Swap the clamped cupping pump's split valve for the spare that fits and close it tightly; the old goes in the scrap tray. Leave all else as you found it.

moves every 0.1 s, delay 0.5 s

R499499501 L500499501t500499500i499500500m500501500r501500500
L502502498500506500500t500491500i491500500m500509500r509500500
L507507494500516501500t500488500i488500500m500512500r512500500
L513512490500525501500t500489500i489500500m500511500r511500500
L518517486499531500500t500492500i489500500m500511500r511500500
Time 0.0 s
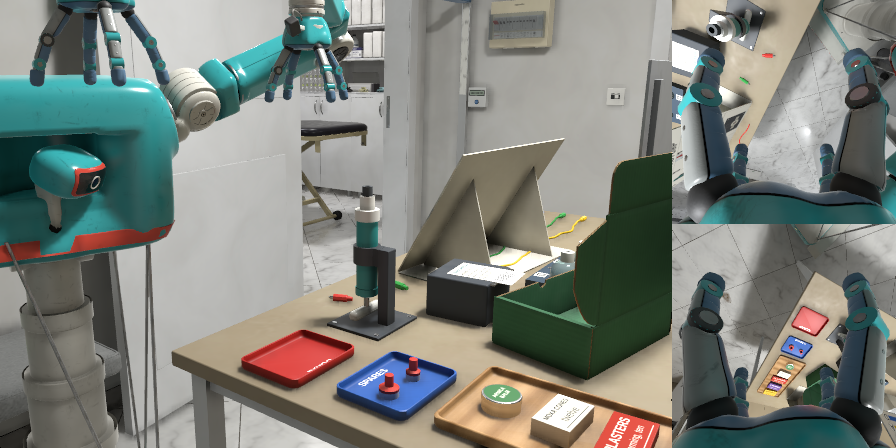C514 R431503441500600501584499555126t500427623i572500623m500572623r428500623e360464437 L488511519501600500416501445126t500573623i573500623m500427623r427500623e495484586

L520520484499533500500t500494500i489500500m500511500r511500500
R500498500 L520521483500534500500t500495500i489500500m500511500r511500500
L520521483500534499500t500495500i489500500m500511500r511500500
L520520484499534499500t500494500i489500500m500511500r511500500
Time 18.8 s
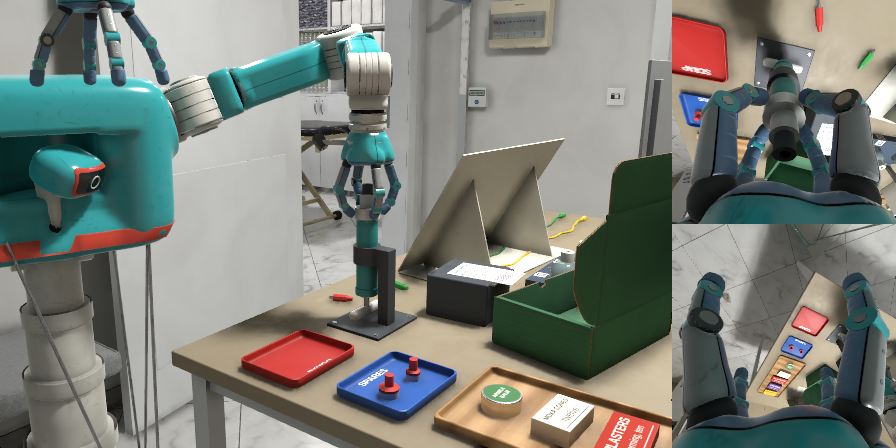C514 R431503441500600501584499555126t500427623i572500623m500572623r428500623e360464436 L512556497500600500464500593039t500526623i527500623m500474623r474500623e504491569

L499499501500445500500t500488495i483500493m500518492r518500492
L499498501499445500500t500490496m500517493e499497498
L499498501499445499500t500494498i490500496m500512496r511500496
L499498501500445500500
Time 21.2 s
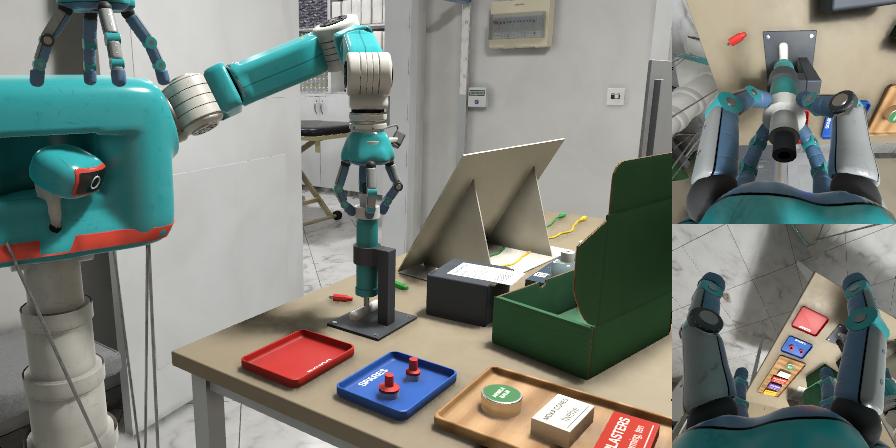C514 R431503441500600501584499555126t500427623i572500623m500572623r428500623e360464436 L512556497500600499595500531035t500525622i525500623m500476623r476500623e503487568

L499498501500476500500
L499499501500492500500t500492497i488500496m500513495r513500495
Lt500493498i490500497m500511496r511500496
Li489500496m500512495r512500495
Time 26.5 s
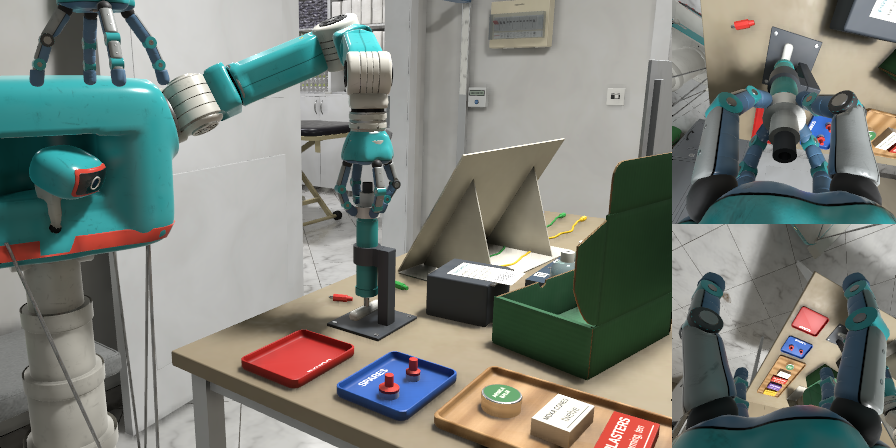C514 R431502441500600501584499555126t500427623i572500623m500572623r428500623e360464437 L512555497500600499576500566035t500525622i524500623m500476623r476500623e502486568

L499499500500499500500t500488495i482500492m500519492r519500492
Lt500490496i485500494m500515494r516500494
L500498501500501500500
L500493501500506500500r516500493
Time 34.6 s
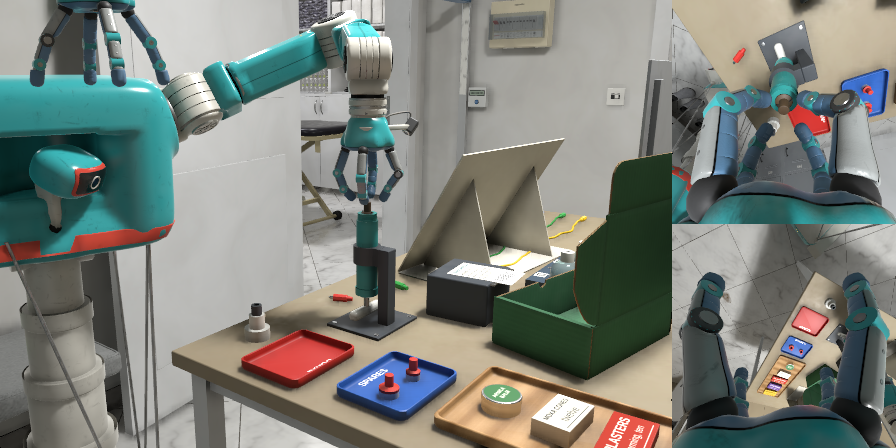C514 R431503441500600501584499555126t500427623i572500623m500572623r428500623e360464436 L512552497500600500597500476034t500524622i524500622m500476622r477500622e502486568

Lt500499501i500500502m500500502r500500502
Lt500497501i498500501m500502501r502500501
Lt500497501m500502502r502500502
Lt500496501i496500501m500504501r504500501
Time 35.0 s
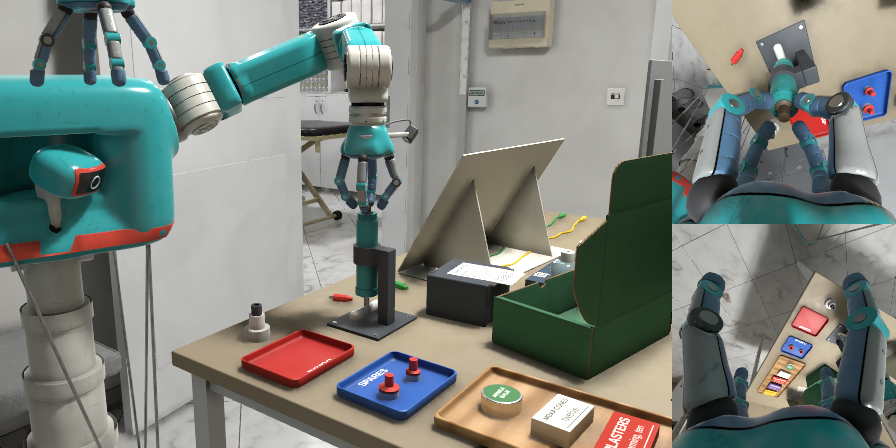C514 R431503441500600501584499555126t500427623i572500623m500572623r428500623e360464436 L512553497500600500597500476023t500519622i517500621m500483621r483500621e502486568

Lt500495500m500505500r505500500
Lt500495500i496500500m500506500r506500500
Lt500494500i494500500m500506500r506500500
Lt500495500i494500500m500506500r506500500
Lt500498499i498500499m500503499r503500499
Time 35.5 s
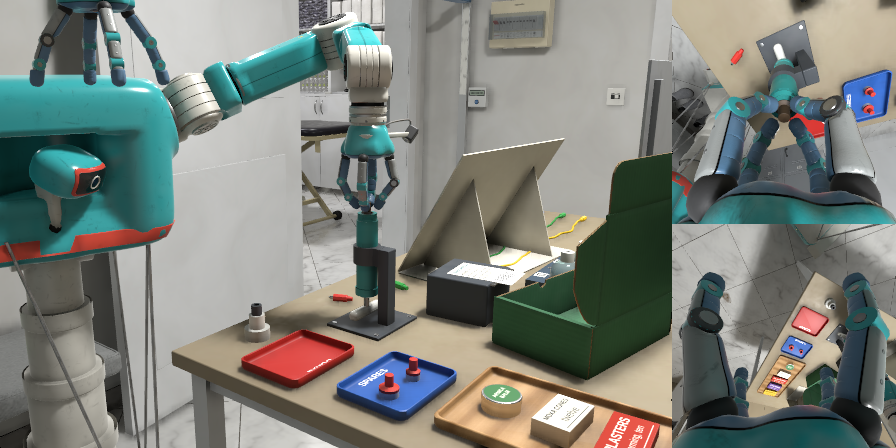C514 R431503441500600501584499555126t500427623i572500623m500572623r428500623e360464436 L512553497500600500597500476018t500516623i516500623m500484624r485500623e502486568

Lt500494496i492500495m500510494r509500494
Lt500490493i486500491m500516490r515500490
Lt500488493i483500490m500518489r518500489
L499498500r517500490
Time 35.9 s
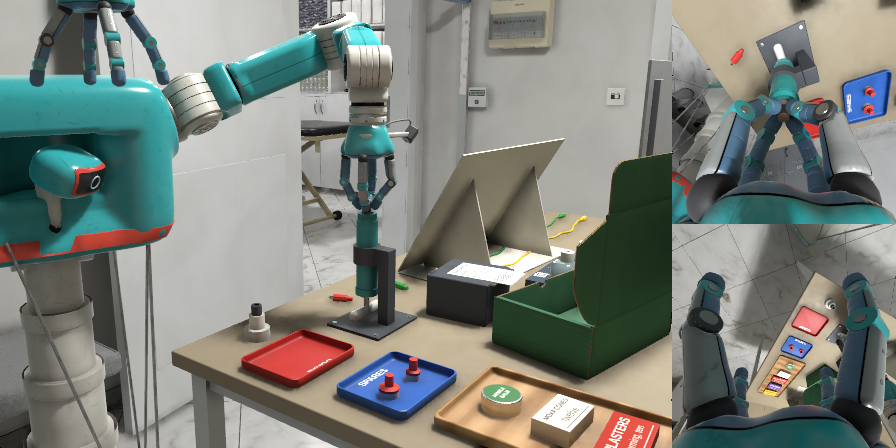C514 R431503441500600501584499555126t500427623i572500623m500572623r428500623e360464436 L512553497500600500597500476009t500511624i512500624m500489624r489500624e502486568

L499494500
L499489500
L500483501
L499477499
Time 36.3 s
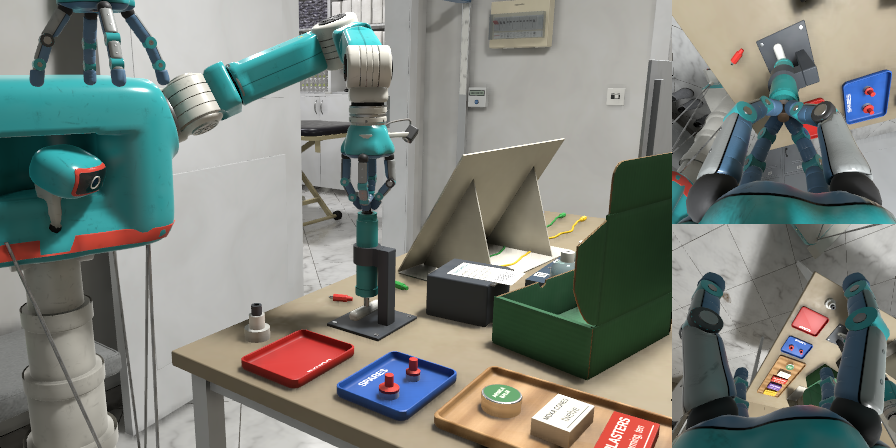C514 R431503441500600501584499555126t500427623i572500623m500572623r428500623e360464436 L512553497500600500597500476007t500510623i511500623m500490623r491500623e502486568

L493473490
L486473479e497484480
L479486470501500500500
L476503465
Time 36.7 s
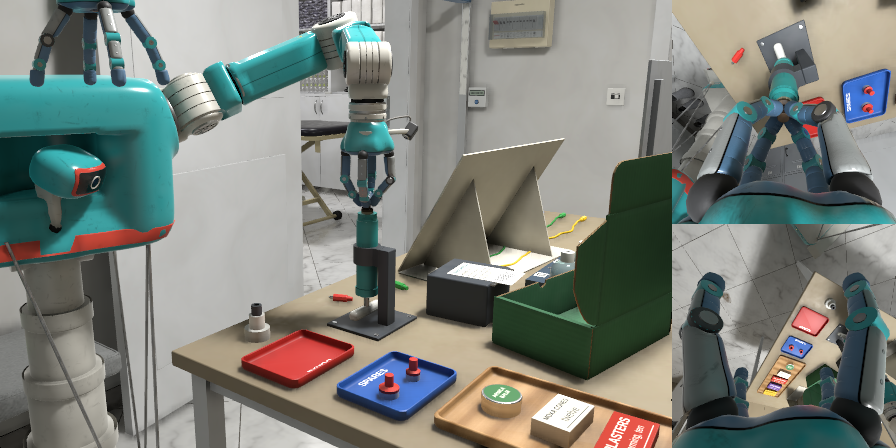C514 R431503441500600501584499555126t500427623i572500623m500572623r428500623e360464436 L512550497500600500597500476007t500510623i511500623m500490623r491500623e502486569

L478521467
L481532471
L483537476
L484539478
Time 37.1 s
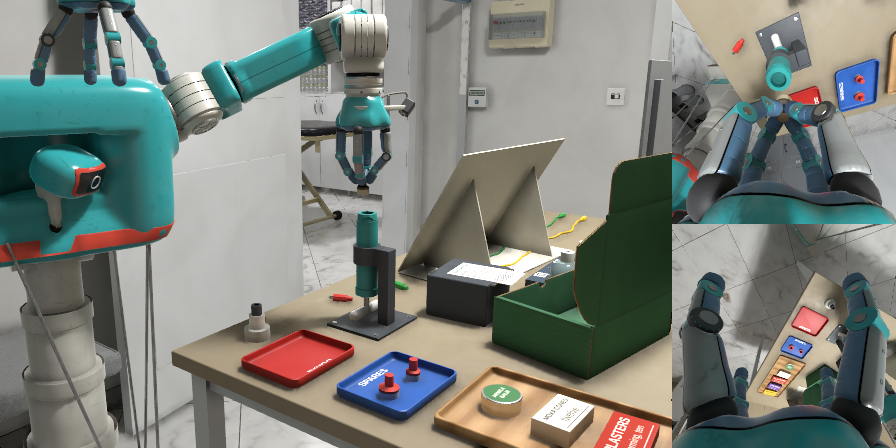C514 R431502441500600501584499555126t500427623i572500623m500572623r428500623e360464436 L508540490500600500597500476007t500510623i511500623m500490623r491500623e501480561

L486540479
L486540479e499512467
L486540479499500499500e497513466
L486540480e497517466
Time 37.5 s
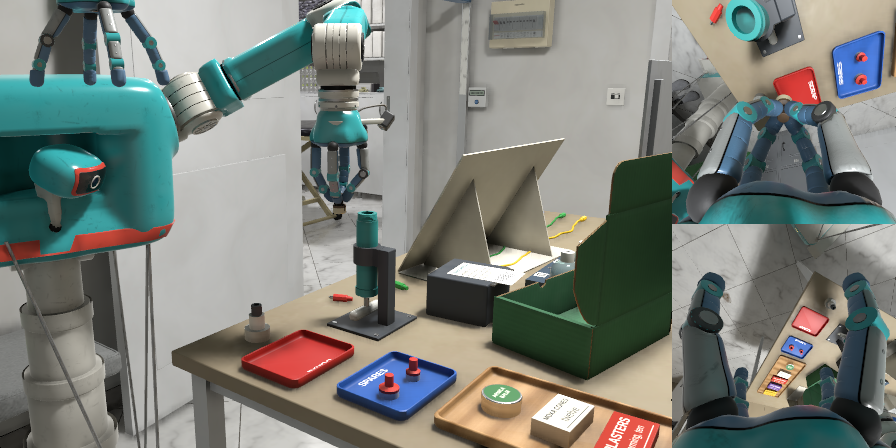C514 R431503441500600501584499555126t500427623i572500623m500572623r428500623e360464436 L498551476500600501597500476007t500510623i511500623m500490623r491500623e501481546

L487538482e497519470
L490534486e496519473
L494528492
L497520496
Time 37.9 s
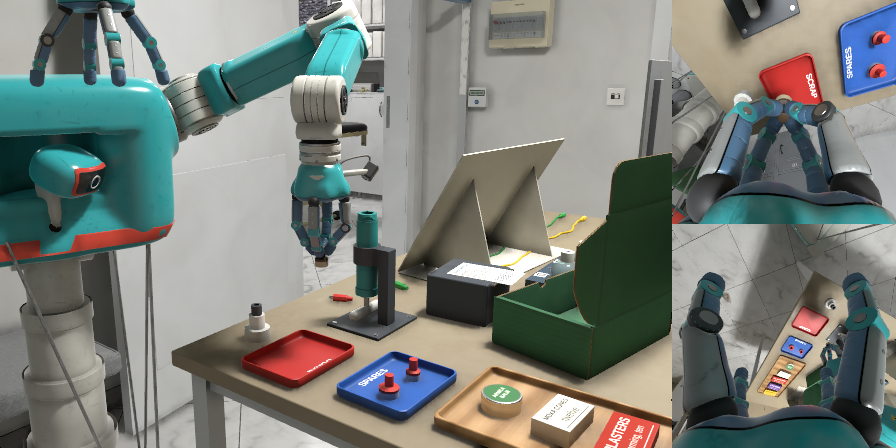C514 R431503441500600501584499555126t500427623i572500623m500572623r428500623e360464436 L491572465500600501597500476007t500510623i511500623m500490623r491500623e501487531

L499514499
L499510501
hold
L500500501
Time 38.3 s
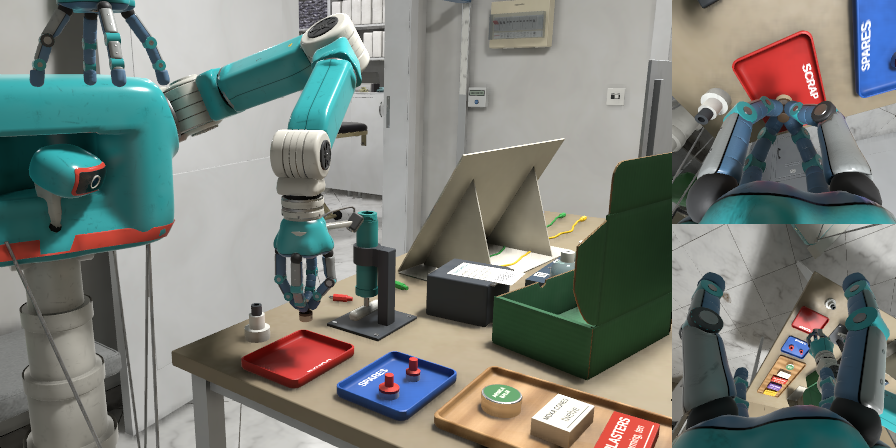C514 R431503441500600501584499555126t500427623i572500623m500572623r428500623e360464436 L487586459500600501597500476007t500510623i511500623m500490623r491500623e500495519

hold
hold
hold
L499500501
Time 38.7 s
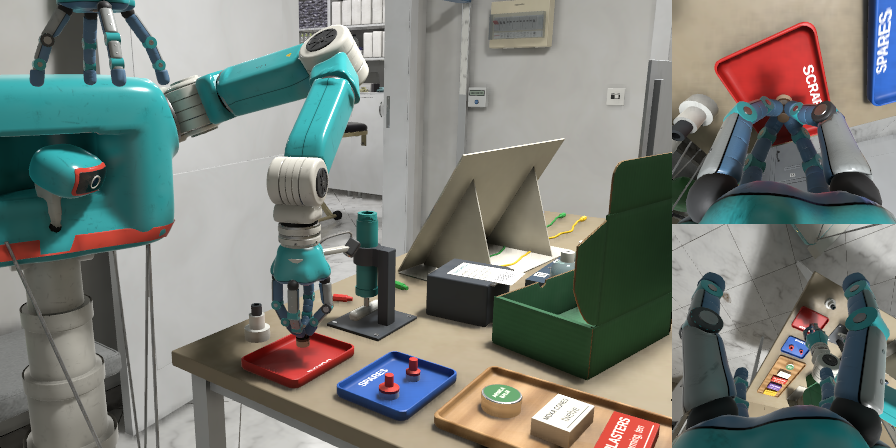C514 R431503441500600501584499555126t500427623i572500623m500572623r428500623e360464436 L486593459500600500597500476007t500510623i511500623m500490623r491500623e500498518

L499502501
L500504501
L500503500
L499503500
L499503500
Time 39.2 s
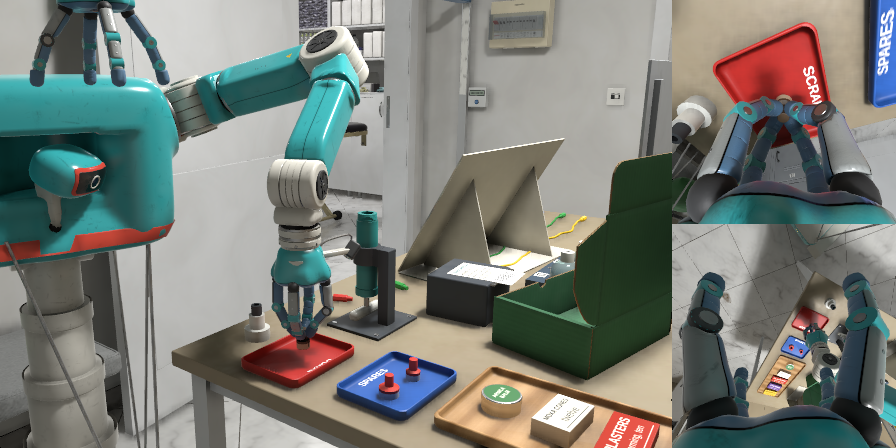C514 R431503441500600501584499555126t500427623i572500623m500572623r428500623e360464436 L486593459500600500597500476007t500510623i511500623m500490623r491500623e500498518

L500503501
L500503501
L499503501i484500490m500518489r516500491
L499504501
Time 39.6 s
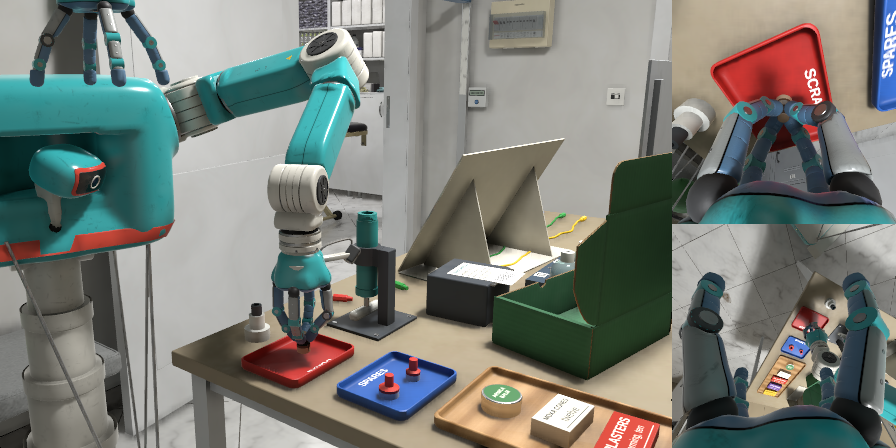C514 R431503441500600501584499555126t500427623i572500623m500572623r428500623e360464436 L486595459500600500597500476007t500510623i511500623m500490623r491500623e500499517

L500504501
L500498501
hold
hold
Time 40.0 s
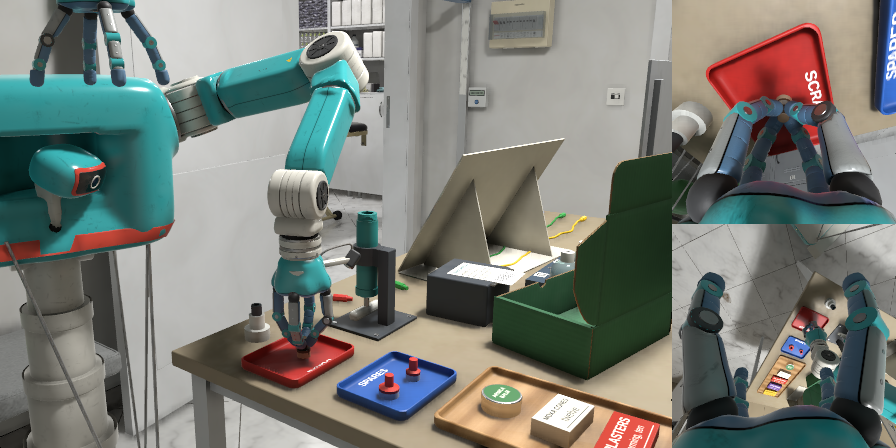C514 R431503441500600501584499555126t500427623i572500623m500572623r428500623e360464436 L486597459500600500597500476007t500510623i511500623m500490623r491500623e500500516

hold
hold
hold
L499499500500498500500t500492495i488500493m500513492r512500493
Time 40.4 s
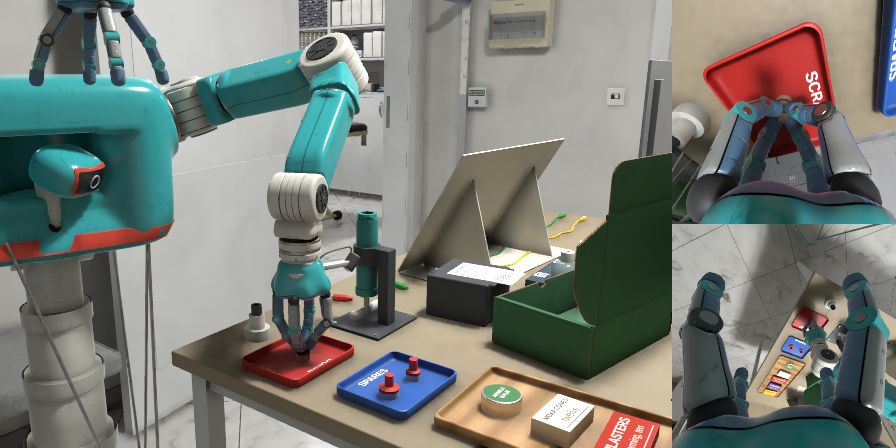C514 R431503441500600501584499555126t500427623i572500623m500572623r428500623e360464436 L486597459500600500597500476006t500510623i511500622m500490623r491500623e500500516

L499499501500496500500t500497499i496500498m500505498r504500498
L500499501500496500500t500501500i501500500m500499500r499500500
L500498501500496500500t500502500i502500500m500498500r498500500
L500494501t500503500i503500500m500497500r497500500
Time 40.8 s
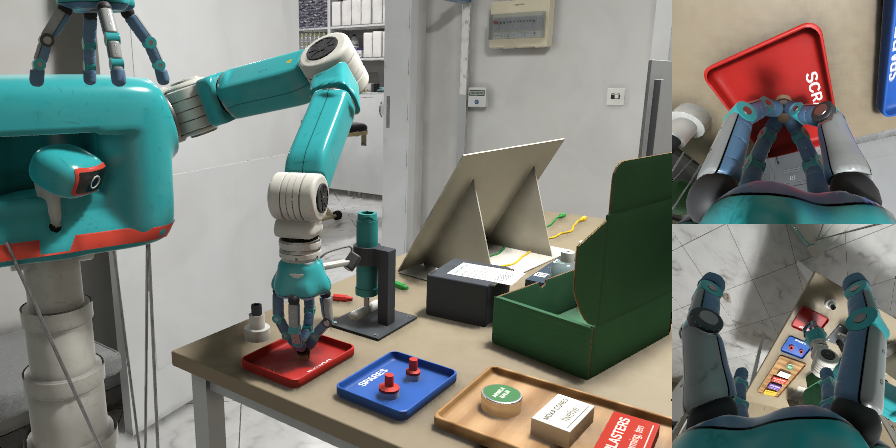C514 R431503441500600501584499555126t500427623i572500623m500572623r428500623e360464436 L486597459500600500597500476006t500510623i511500622m500490623r491500623e500500516

L500489500500499499500t500504500i504500500m500496500r496500500
L500483500500498499500t500507500i507500500m500492500r492500500
L503477499500497500500i505500500
L512471496500496500500
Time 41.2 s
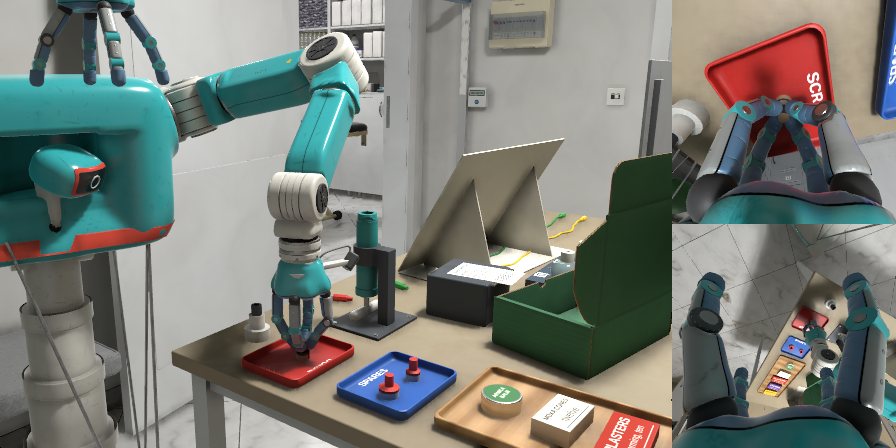C514 R431503441500600501584499555126t500427623i572500623m500572623r428500623e360464436 L486597459500600500598500481009t500511623i512500623m500489624r489500624e500500516

L522467493500496500500m500498500
L530467491500496500500i501500500
L536470489500495500500
L539480488500495500500
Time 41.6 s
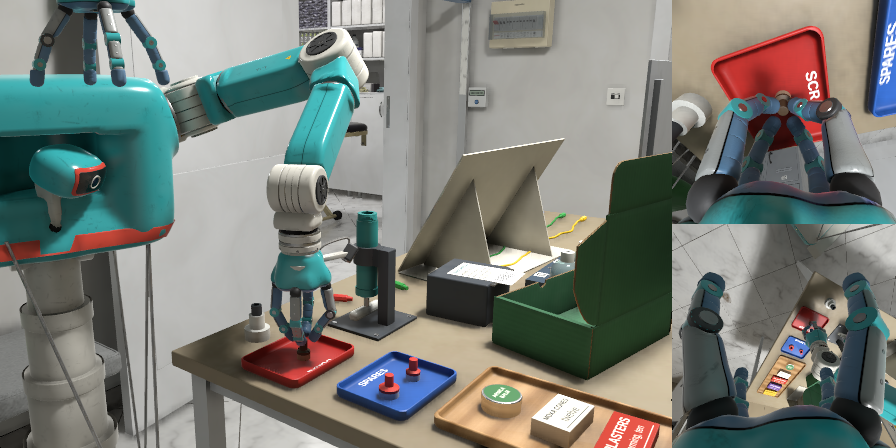C514 R431503441500600501584499555126t500427623i572500623m500572623r428500623e360464436 L487592459500600500599500484020t500517623i517500623m500484623r484500623e500497518

L542491487500495500500
L542506487500496500500
L541515488500496499500
L533517490500495499500
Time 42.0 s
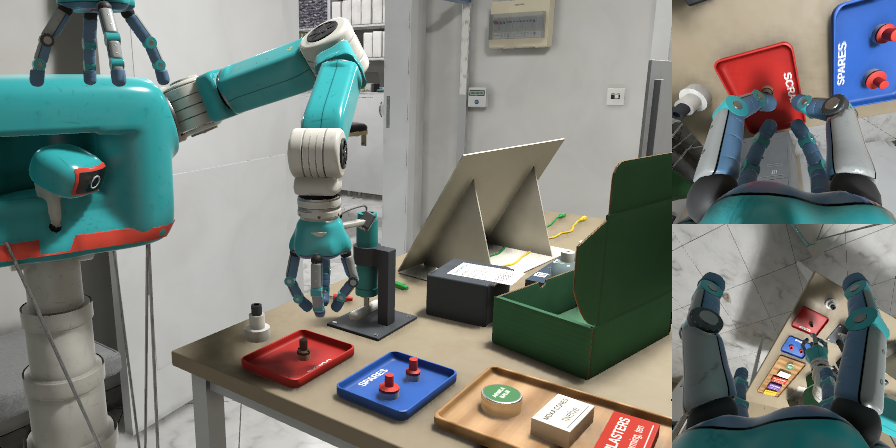C514 R431503441500600501584499555126t500427623i572500623m500572623r428500623e360464436 L498579455500600500600500491026t500519623i519500623m500480624r481500623e500494521

L525515492499495499500
L514512496499496499500
L507510499500497499500
L503505500
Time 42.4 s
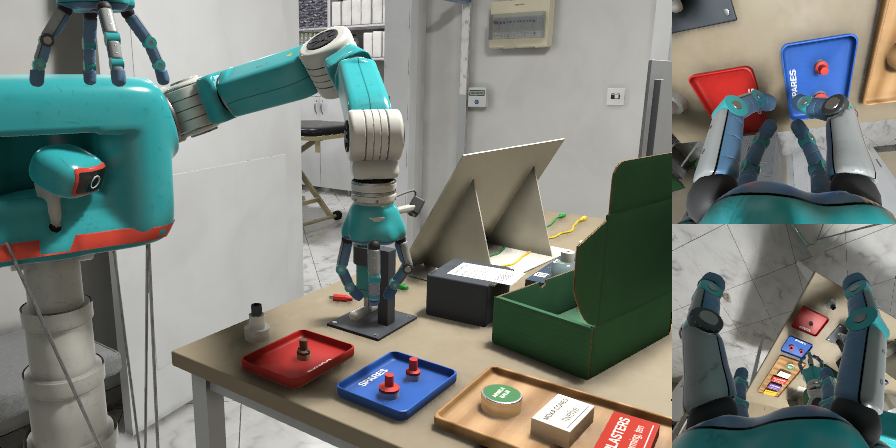C514 R431503441500600501584499555126t500427623i572500623m500572623r428500623e360464436 L518579448500600501600500499026t500520623i520500623m500480623r480500623e499502514

hold
hold
hold
hold
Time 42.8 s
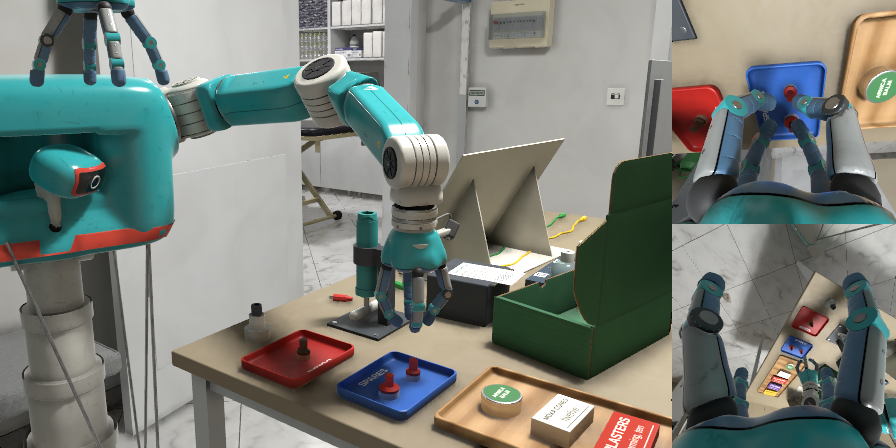C514 R431503441500600501584499555126t500427623i572500623m500572623r428500623e360464436 L525585445500600500600500505026t500520623i520500623m500480624r480500623e497511509

L498503497499500500500
L496509494
L496515494
L497518495
L498516497
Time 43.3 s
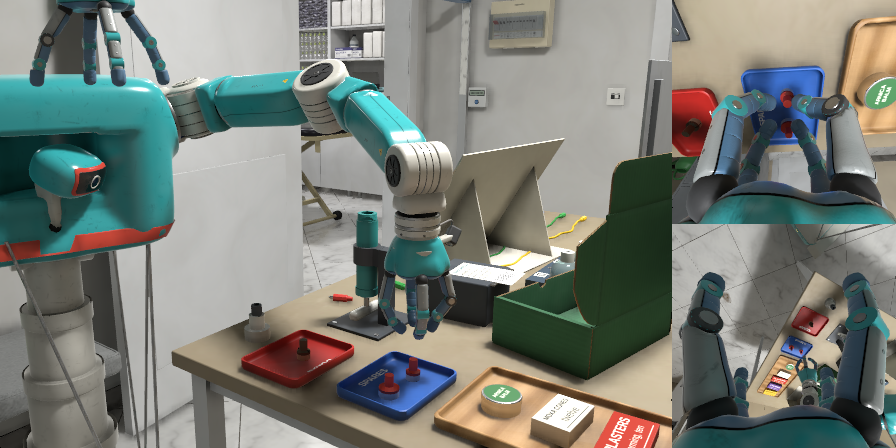C514 R431503441500600501584499555126t500427623i572500623m500572623r428500623e360464436 L526586445500600500600500505026t500520623i520500623m500480623r480500623e497511509

L499511499
L500508501
L500505501
hold
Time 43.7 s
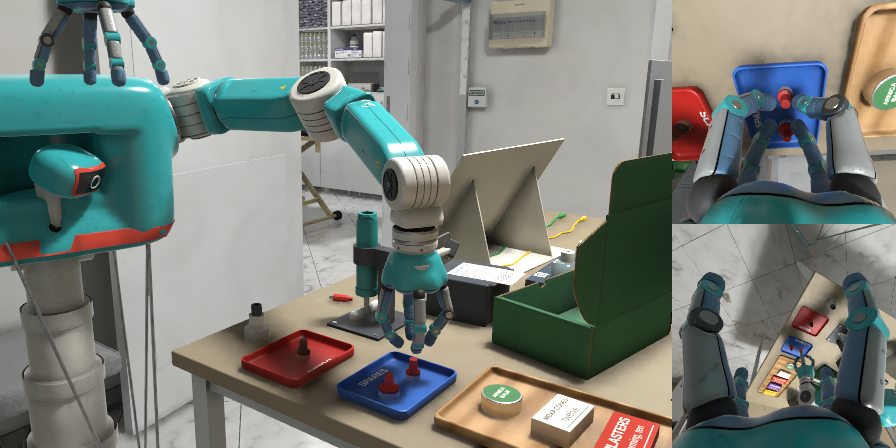C514 R431503441500600501584499555126t500427623i572500623m500572623r428500623e360464436 L524594442500600500600500506026t500520623i520500623m500480623r480500623e495516506

hold
hold
Lt500495500i496500500m500506500r506500500
hold
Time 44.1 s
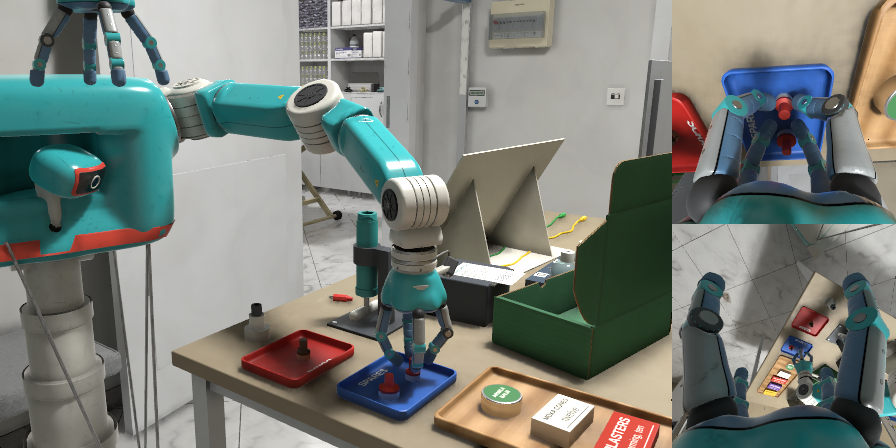C514 R431503441500600501584499555126t500427623i572500623m500572623r428500623e360464436 L525597442500600500600500506026t500520623i520500623m500480623r480500623e494520504

Lt500495500i496500500m500506499
Lt500495500i495500500m500506499r506500499
Lt500495500m500506500r506500500
Lt500495500i495500500m500505500r506500500
Li495500500m500503500r506500500
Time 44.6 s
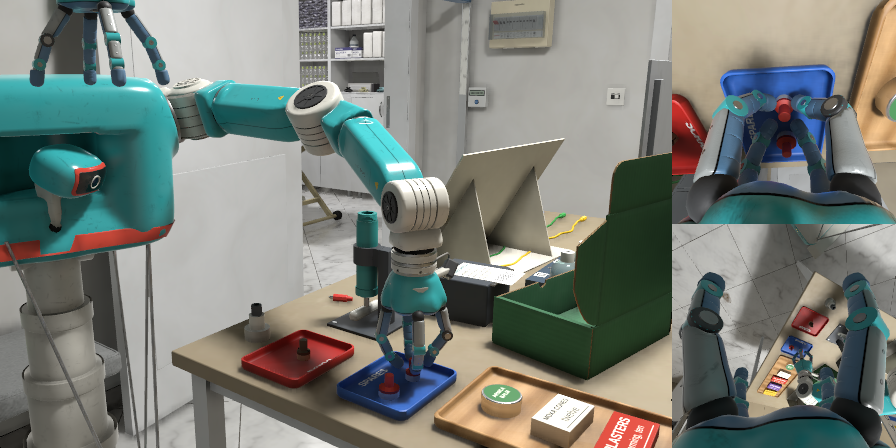C514 R431503441500600501584499555126t500427623i572500623m500572623r428500623e360464436 L525598442500600500600500506019t500516623i517500623m500484624r484500624e494520504

Lt500500499i495500500m500500499r501500499
Lt500496498i496500498m500506497r507500497
Lt500490495i489500494m500514493r514500492
Lt500486493i484500489m500520489r520500488
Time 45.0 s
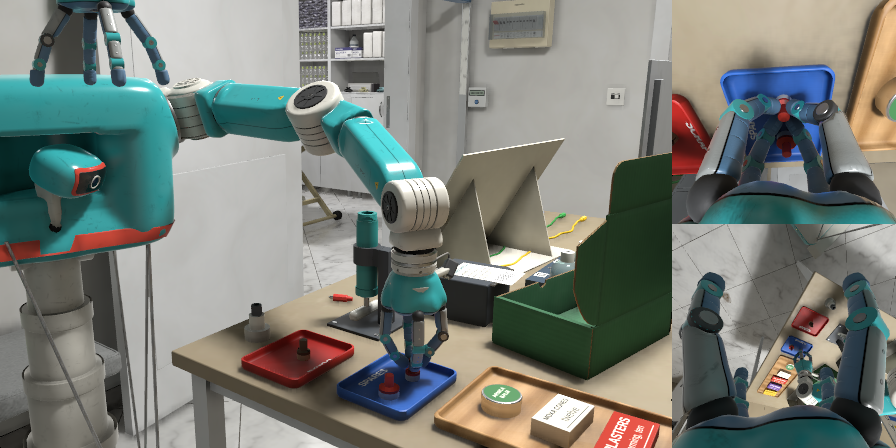C514 R431503441500600501584499555126t500427623i572500623m500572623r428500623e360464436 L525598442500600500600500506009t500511624i513500623m500489624r489500624e494520504

L499499500t500489495i487500492m500516492r516500491
L499496500t500490494
L499492501
L500485502m500515491
L499480502
